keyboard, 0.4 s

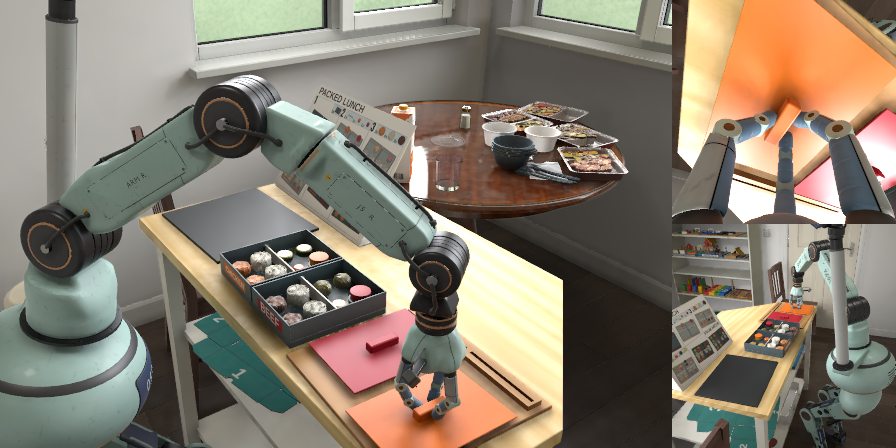R 145 717 797, 1 100 0, -52 1 85, 20, tips 0 -18 148, 15 11 147, -15 11 147. Base. Camera 752, 0 45 89, 100 0 0

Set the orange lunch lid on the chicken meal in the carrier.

> a2 r51 w3 x15
